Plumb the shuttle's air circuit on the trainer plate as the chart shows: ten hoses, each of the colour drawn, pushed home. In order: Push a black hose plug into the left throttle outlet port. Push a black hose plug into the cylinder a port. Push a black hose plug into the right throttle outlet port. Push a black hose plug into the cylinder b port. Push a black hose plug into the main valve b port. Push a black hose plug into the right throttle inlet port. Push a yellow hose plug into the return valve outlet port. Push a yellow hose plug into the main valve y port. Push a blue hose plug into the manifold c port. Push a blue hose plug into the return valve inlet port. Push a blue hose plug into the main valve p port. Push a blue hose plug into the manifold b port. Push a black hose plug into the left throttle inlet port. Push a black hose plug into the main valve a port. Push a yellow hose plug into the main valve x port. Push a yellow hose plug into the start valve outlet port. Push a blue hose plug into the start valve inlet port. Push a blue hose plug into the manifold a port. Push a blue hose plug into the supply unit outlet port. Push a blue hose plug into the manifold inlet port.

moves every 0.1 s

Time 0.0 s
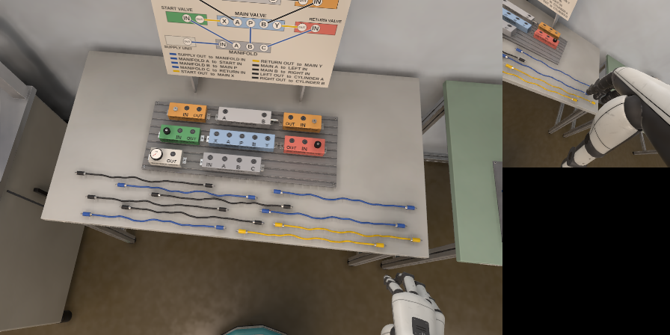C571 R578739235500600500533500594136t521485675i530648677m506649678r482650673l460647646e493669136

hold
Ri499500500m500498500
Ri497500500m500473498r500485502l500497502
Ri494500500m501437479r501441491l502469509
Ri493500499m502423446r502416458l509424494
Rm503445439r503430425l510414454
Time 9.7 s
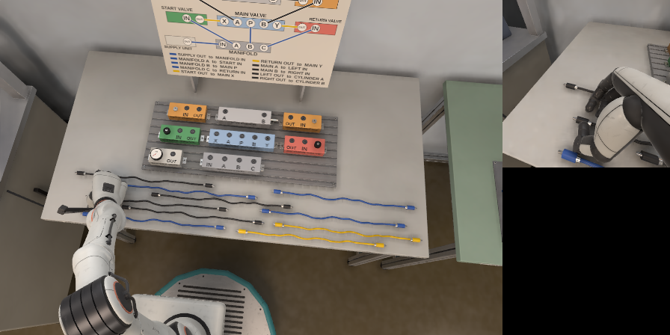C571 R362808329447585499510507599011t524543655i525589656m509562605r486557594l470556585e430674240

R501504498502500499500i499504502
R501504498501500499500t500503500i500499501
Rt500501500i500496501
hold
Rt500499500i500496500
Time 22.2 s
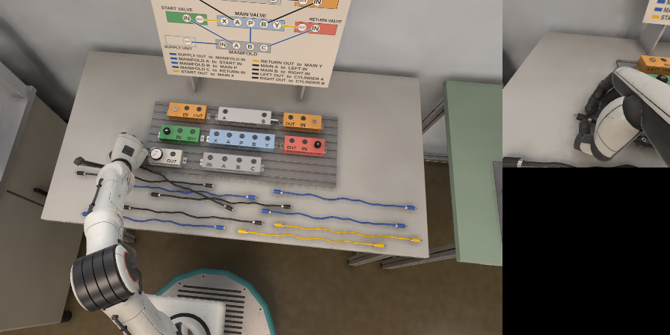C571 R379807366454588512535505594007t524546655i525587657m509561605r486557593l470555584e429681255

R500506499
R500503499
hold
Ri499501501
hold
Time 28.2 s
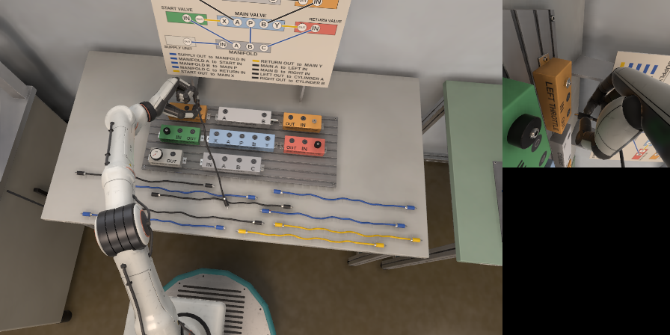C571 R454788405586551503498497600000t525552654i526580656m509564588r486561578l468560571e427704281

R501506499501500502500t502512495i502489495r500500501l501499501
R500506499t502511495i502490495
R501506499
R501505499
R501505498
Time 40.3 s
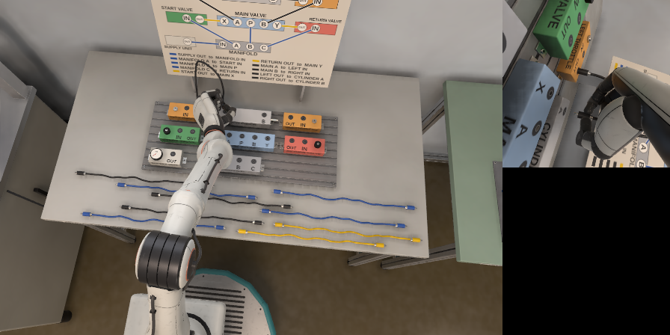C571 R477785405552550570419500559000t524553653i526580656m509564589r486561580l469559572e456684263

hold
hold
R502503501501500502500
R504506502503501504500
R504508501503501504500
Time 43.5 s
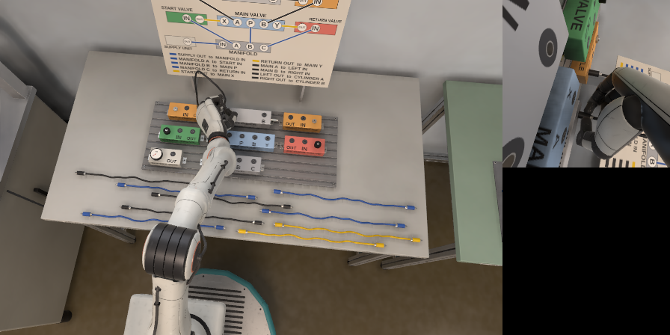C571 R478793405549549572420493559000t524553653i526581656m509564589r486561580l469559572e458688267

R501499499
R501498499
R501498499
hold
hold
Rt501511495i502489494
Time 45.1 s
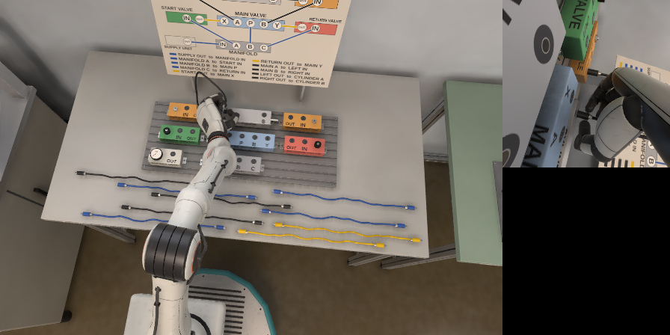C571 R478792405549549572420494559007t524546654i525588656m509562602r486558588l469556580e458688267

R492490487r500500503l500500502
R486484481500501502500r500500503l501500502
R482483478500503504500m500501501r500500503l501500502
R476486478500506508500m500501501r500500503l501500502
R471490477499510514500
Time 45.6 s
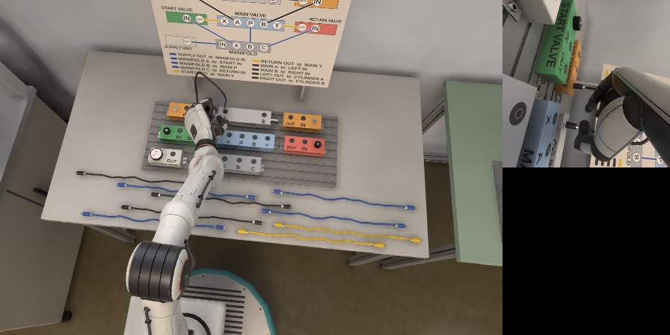C571 R468785394549554569425486564007t524546654i525588656m509562605r486557593l470556584e454681257

R466493476497513519500l501499501
R464495474496515520500
R463496471496515521500
R464497469495514521500
R465498468493513521500
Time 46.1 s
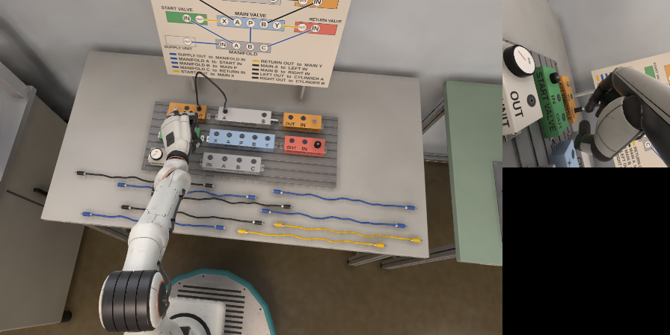C571 R447784378539576552455467583007t524546654i525588656m509562605r486557593l470555584e445674244

R466499466492513521500
R468500464491512521500
R469502462490510522500
R470504461489509522500
R472506461488509522500
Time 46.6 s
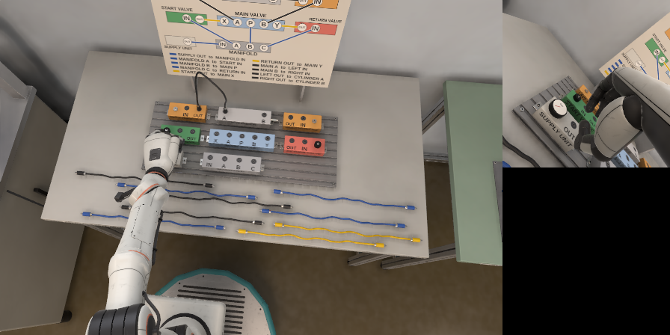C571 R428787358512594532487470594007t524546654i525588656m509562605r486557593l470555584e443670229

R475507460487508522500
R476509458487506522500
R480509463488505520500
R487508472489504518500
R491508478489504516500
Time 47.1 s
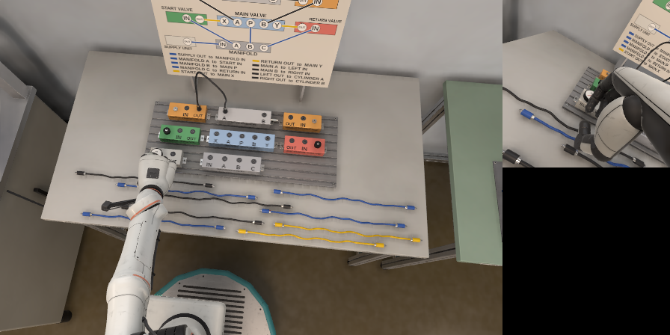C571 R415791338478597512506489599007t524546654i525588656m509562605r486557593l470555584e445668218

R493508480490504516500
R491509475490504516500
R487509469489503517500
R486511467490503516500
R488509471492502513500
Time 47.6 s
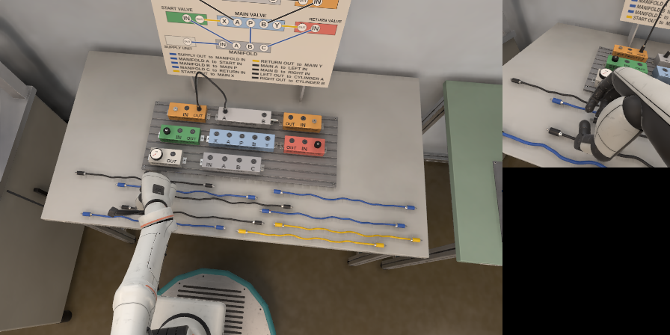C571 R406795322451587498514510599007t524546654i525588656m509562605r486557593l470555584e446668215

R492506480494501508500
R496504489497499503500
R498502495
R499500498500499499500
hold
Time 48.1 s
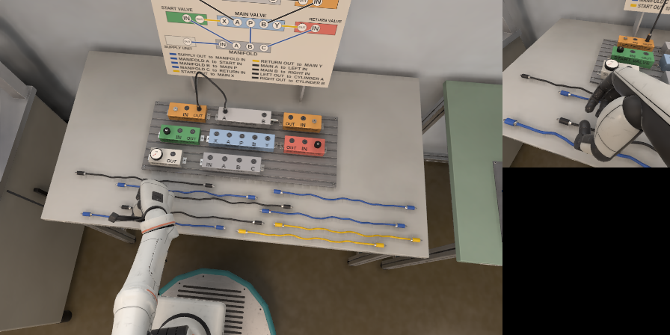C571 R404796317447585495513514598007t524546654i525588656m509562605r486557593l470555584e446668214

hold
hold
hold
R496502500500500498500
R490505500500499495500
R484507500501499492500
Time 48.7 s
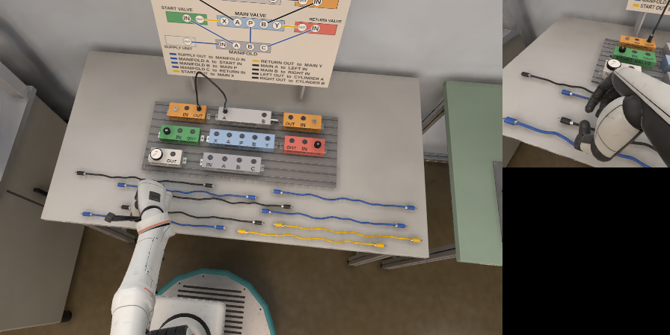C571 R402798318451587494512514598007t524546654i525588656m509562605r486557593l470555584e446668215

R481508500503499491500
R480508499504499491500
R481509498505499492500
R488508498504500495500
R496508499502500498500
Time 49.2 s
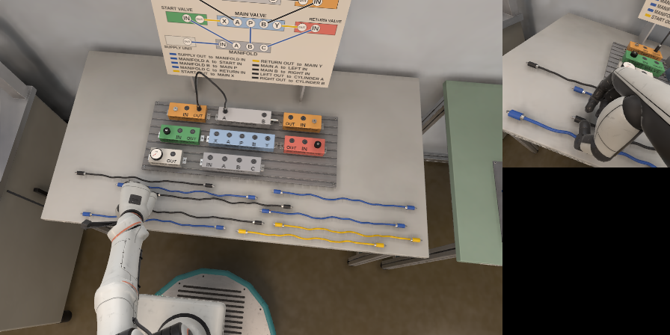C571 R393804318465594499513506599007t524546654i525588656m509562605r486557593l470555584e443668219

R500508500
R500509500e496501509
R500509499
R498510499
R498514497499500502500
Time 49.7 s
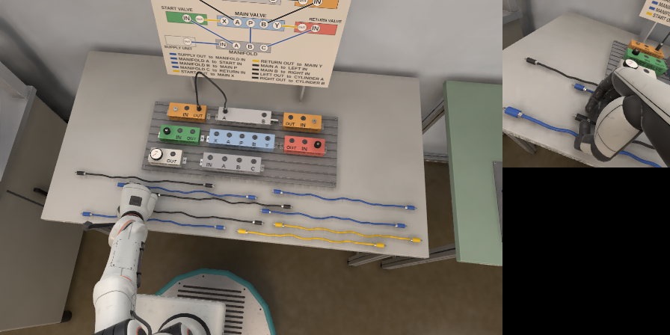C571 R393807318465594500513505599007t524546654i525588656m509562605r486557593l470555584e442669223

R500504499500500502500
hold
R501502498i499501501
Ri499501502
Rt500504500i500497501
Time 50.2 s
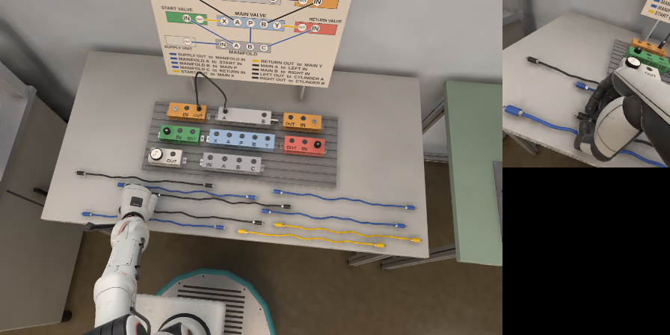C571 R393809318464593500512504599007t524546654i525587656m509562605r486557593l470555584e441669224

hold
Rt500504500i500496500
Rt500503500i501496500
Ri500496501
Rt499503500i500496501
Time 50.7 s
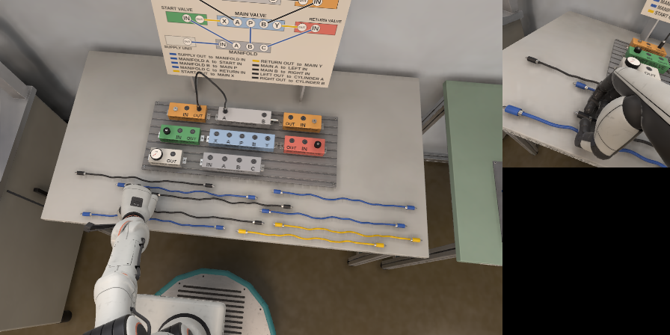C571 R393809318464593500512505599000t525550655i526582656m509562605r486557593l470555584e441669224

Rt500503498i500497499
Rt501513494i502488494m500500497r500500497l500501497
Rt503521489i504481489m500500495r500500496l501500496
Rt503523488i504480488r500500496l501501496
Ri504480489m500500495r500500496l501501496
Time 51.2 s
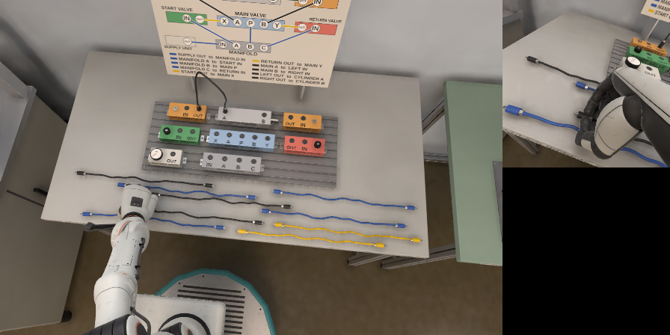C571 R393809318464593500512505599000t525553653i526580655m509562600r486557590l470556581e441669224

Rm500500496r500500496
Rm500500496r500501496l500501497
Rm500500496r500501496l500501497
Rm500500496r499501496l500501497
R500501499m500500496r499501496l500501497
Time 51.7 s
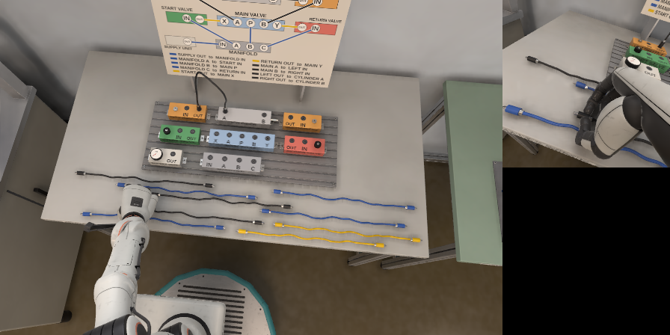C571 R393809318464593500512505599000t525553654i527580655m509562594r486558584l470558576e441669224

Rm500501496l500501497
R500499499
R500498499500500499500i504480488m500502498r500502498
R500496499t502521489i503481489
R500493500501500499500t502517492i503485492m500501498r500502498l500501498
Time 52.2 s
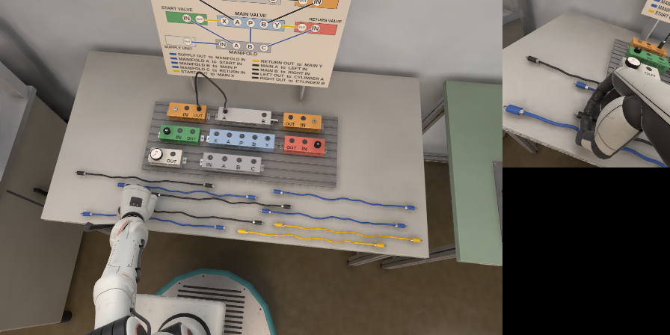C571 R393808317465594500512505599000t525553654i526580656m509564589r486560580l469559573e442669223

R501492500500500498500t501512494i502489494m500501497r500502497
R501492499t501510495i500490495m500500498r499502498
R501492500m501500500r499501500
R501491500m500500501l500500501
R501492500499500500500
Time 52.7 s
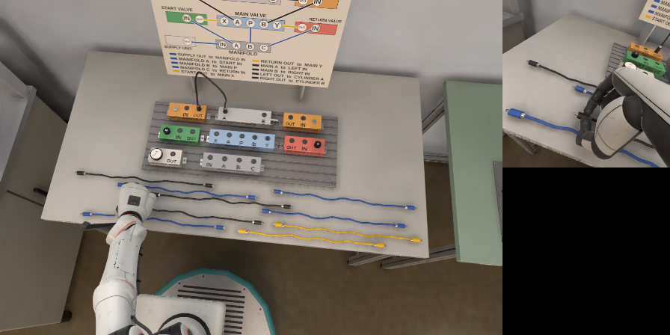C571 R393804318465594500512504599000t524553654i526580656m509564588r485562578l468560571e443668219

R500492499499500501500
R502491501500500500500
R505490503501500499500e503499493
R511487508504498495500
R522480515508495489500t501512495i502489495m500499501l501499500
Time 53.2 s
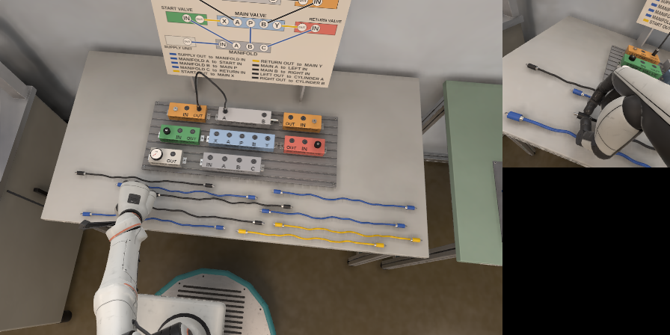C571 R394801319466594501512503599000t524553654i526580656m509565588r485562579l468560572e444668217

R533470524512494483500t502514493i503487493
R539472528513494479500t502516492i503485492
R540475529512494477500t503518491i503483490
R541477529511495477500t503521489i503481488
R542478529510497478500t503523488i504479487
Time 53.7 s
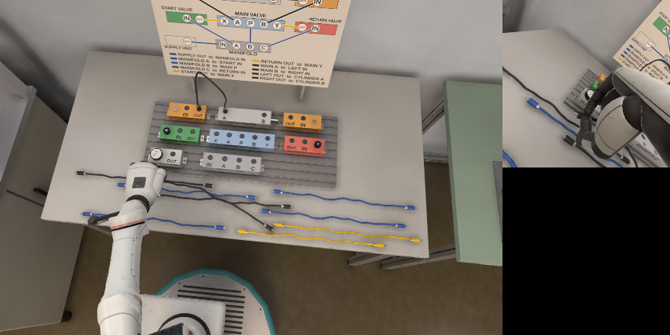C571 R416787334501598520497480598000t524553654i526580656m509564589r485562579l468559572e447668211

R543481529508498478500
R544483530506499478500
R546485531505500478500t503523487i503478486
R546487530504501478500
R547489529503502479500
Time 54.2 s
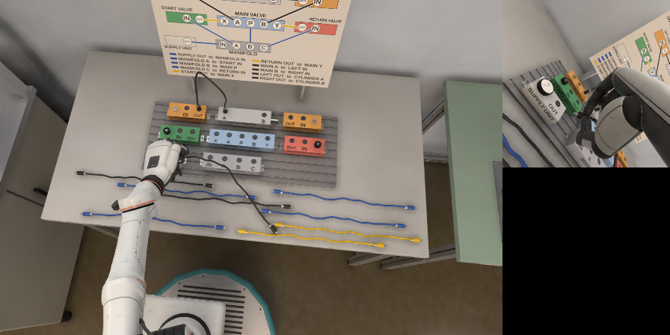C571 R442778351538588529486474596000t524553654i526580656m509564589r485562579l468559572e445668218

R548491530501502480500
R549494530500503481500
R550496530499504483500
R550498529498504484500
R550499528498505485500
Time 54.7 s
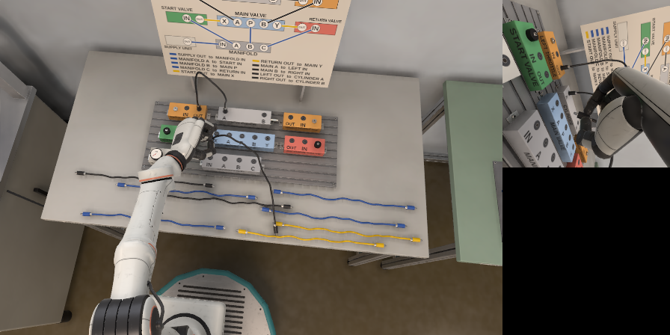C571 R471774367566571523484482597000t524553654i526580656m509564589r485562579l468559572e444671235

R551502528498506486500
R553504528497506487500
R553506527496506489500
R552507526497506491500
R553509526497506492500
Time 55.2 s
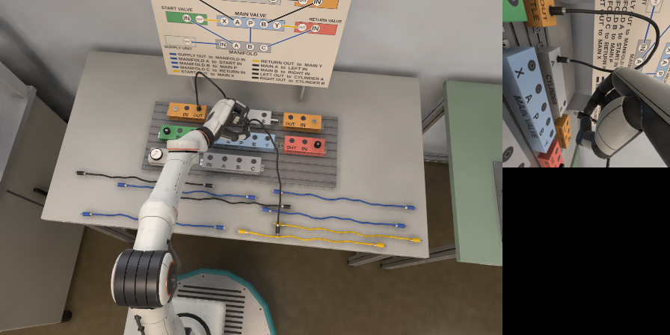C571 R500776381581558509494493600000t524553654i526580656m509564589r485562579l468559572e449680256

R554511526497506493500
R553512524497507494500
R549512522498506496500
R544512519499505497500
R537510515500504498500
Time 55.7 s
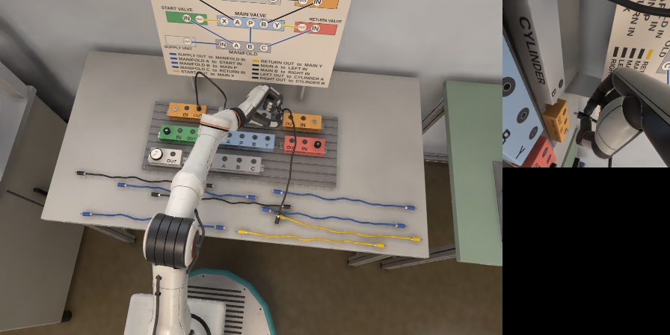C571 R528782392586551493508500600000t524553654i526580656m509564589r485562579l468559572e457694274

R528509512501503499500
R517505507501501499500
R506502503
hold
Rt503519490i504481489m500501499
